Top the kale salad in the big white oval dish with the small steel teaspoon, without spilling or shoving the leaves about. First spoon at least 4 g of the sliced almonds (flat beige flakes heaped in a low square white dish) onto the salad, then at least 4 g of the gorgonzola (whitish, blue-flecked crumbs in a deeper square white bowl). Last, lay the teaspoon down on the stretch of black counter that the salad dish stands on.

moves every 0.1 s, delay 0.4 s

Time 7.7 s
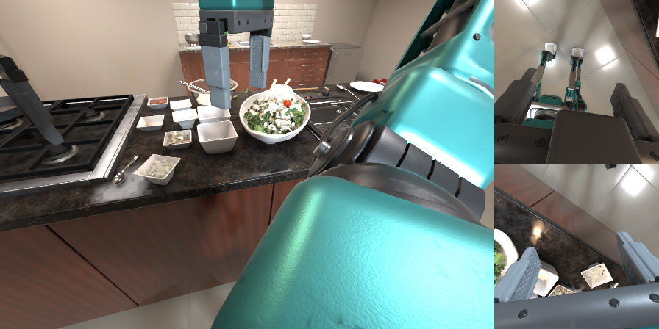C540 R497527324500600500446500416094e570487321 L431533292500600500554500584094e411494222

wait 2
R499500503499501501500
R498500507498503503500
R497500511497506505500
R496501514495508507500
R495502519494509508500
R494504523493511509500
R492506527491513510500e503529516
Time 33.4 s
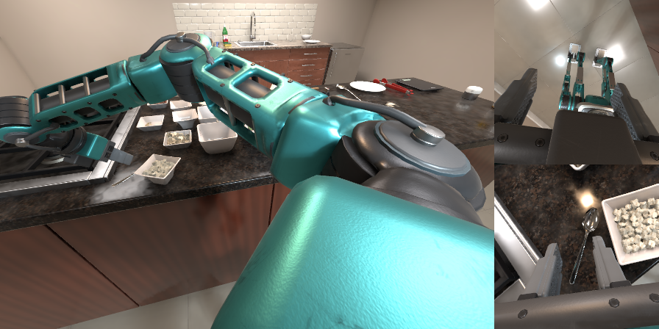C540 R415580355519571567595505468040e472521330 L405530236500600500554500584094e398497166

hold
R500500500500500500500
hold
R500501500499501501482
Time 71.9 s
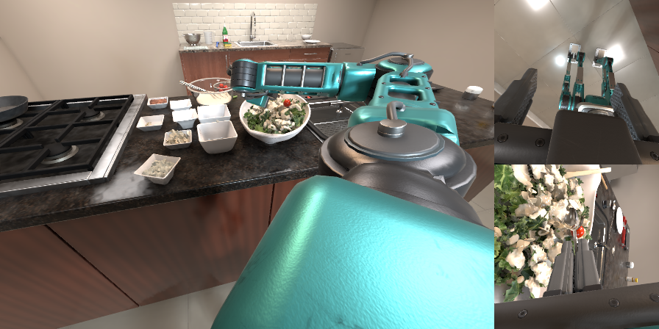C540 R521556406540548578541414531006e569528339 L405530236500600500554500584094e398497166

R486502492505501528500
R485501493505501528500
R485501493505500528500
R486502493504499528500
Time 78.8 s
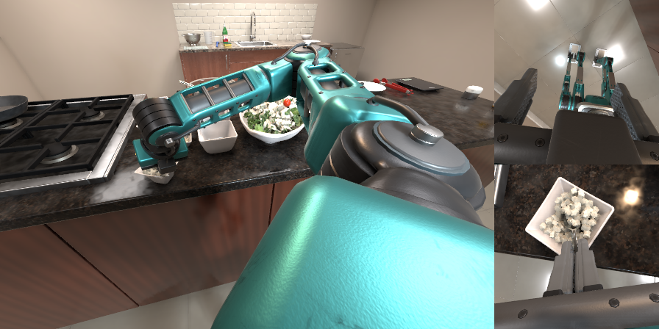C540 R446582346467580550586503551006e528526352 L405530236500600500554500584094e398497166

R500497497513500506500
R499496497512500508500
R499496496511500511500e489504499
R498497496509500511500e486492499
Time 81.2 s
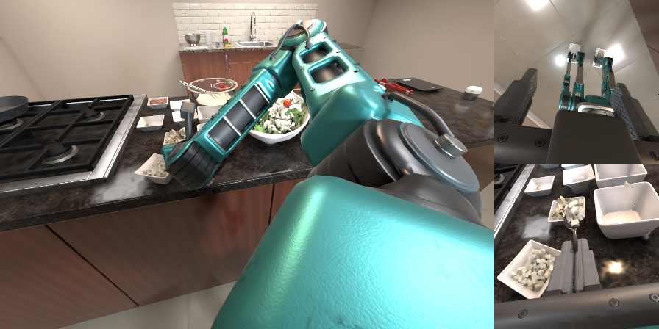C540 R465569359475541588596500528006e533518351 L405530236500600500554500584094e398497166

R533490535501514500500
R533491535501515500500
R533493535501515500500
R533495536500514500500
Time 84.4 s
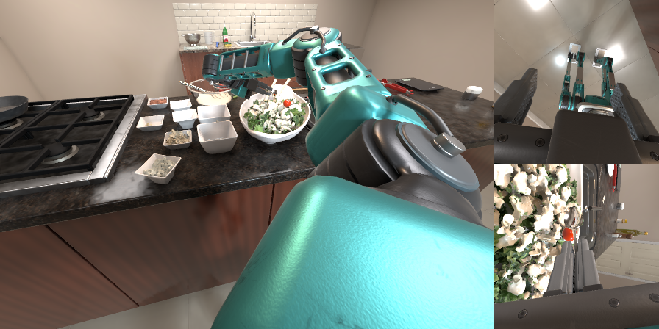C540 R522557421580543542535410525006e534519351 L405530236500600500554500584094e398497166

hold
hold
hold
hold
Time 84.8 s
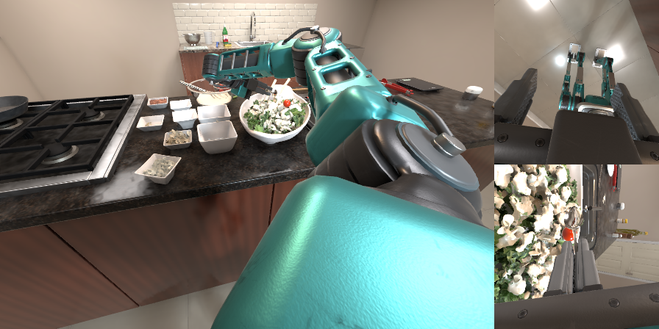C540 R522557421580543542536410525006e534519351 L405530236500600500554500584094e398497166

hold
hold
R499500499
R495500494505498504500
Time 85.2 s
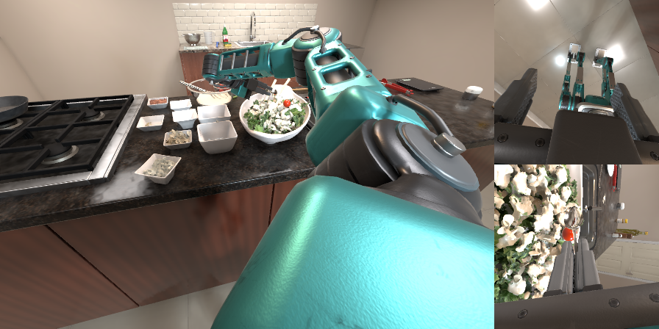C540 R522557421580543542536410525006e534519351 L405530236500600500554500584094e398497166

R490500489511495509500
R487499485515493514500
R485499484516492517500
R485500484516491518500
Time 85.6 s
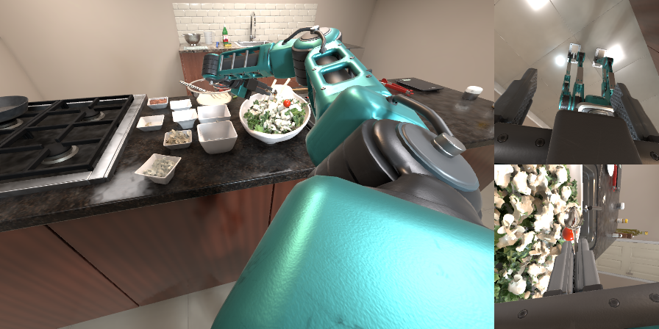C540 R521557419578544545537410523006e535519351 L405530236500600500554500584094e398497166

R486501484515490519500
R486500485513489520500
R486501486512488521500
R487501488510488522500
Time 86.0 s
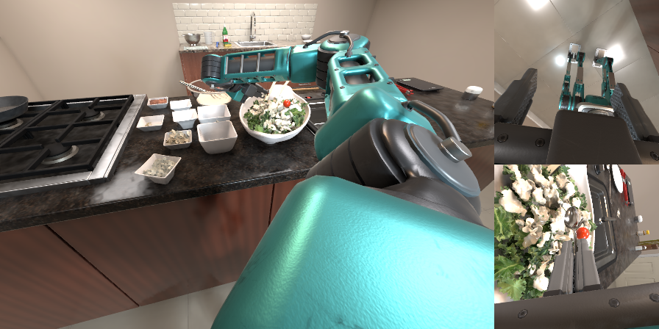C540 R514557413560547565556418507006e548522349 L405530236500600500554500584094e398497166

R488500489509487521500
R488500491507487520500
R490500492506488519500
R494500495503493512500
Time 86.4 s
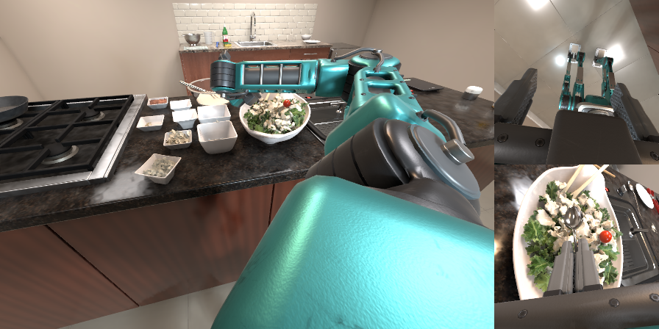C540 R508558407532548582579438505006e562530344 L405530236500600500554500584094e398497166

hold
hold
hold
hold
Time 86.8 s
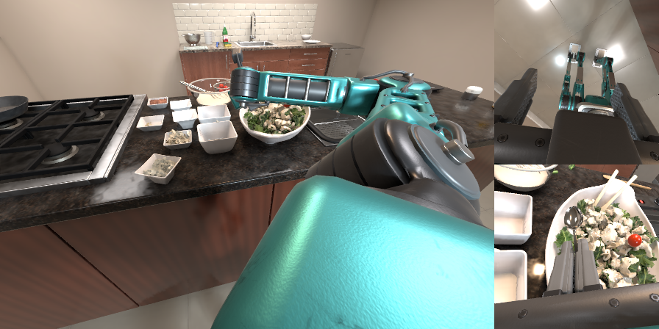C540 R504557403506544589590460514006e572536337 L405530236500600500554500584094e398497166

hold
hold
hold
hold
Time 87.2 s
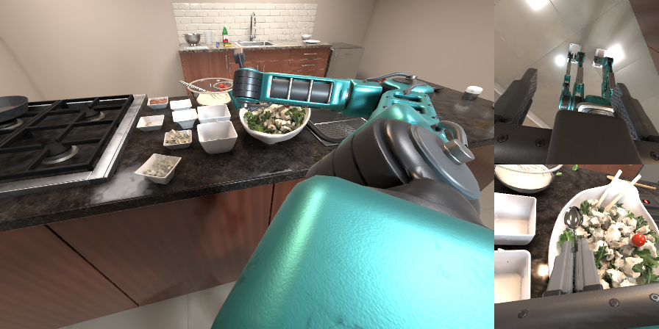C540 R504557403506545589590460514006e572536337 L405530236500600500554500584094e398497166

hold
hold
hold
hold
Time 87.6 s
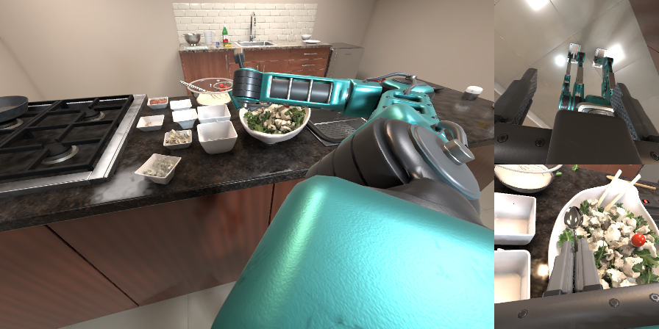C540 R504557403506545589590459514006e572536337 L405530236500600500554500584094e398497166

hold
hold
hold
hold
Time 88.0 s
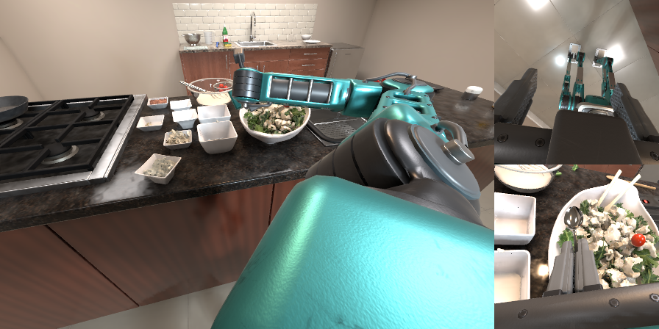C540 R504557403506545589590459514006e572536337 L405530236500600500554500584094e398497166

hold
hold
hold
hold
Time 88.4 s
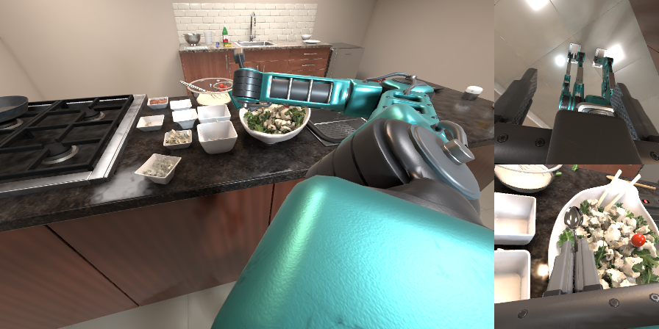C540 R504557403506545589590459514006e572536337 L405530236500600500554500584094e398497166

hold
hold
hold
hold
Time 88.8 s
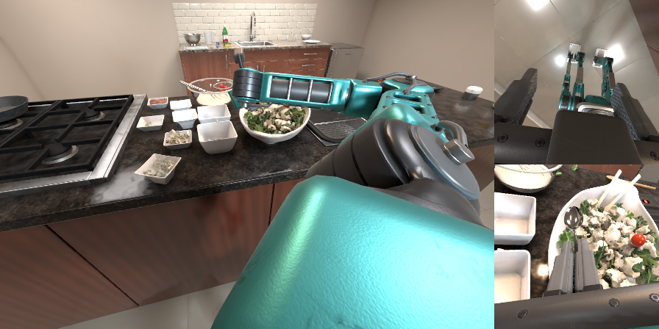C540 R504557403506545589590459514006e572536337 L405530236500600500554500584094e398497166

hold
hold
hold
hold
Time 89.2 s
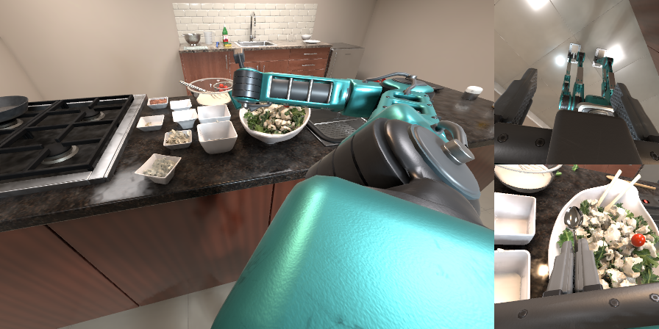C540 R504557403506545589590459514006e572536337 L405530236500600500554500584094e398497166

hold
hold
hold
hold
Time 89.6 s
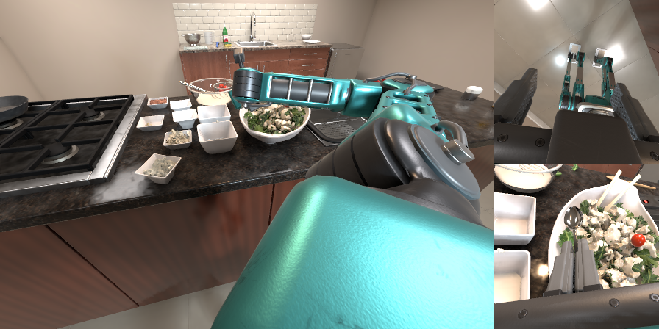C540 R504557403506545589590459514006e572536337 L405530236500600500554500584094e398497166

hold
hold
hold
hold
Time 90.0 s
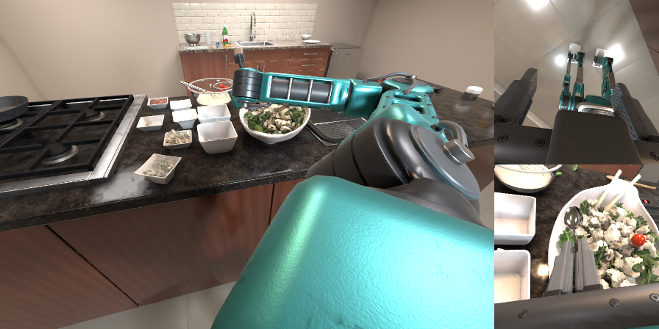C540 R504557403506545589590459514006e572536337 L405530236500600500554500584094e398497166

hold
hold
hold
hold
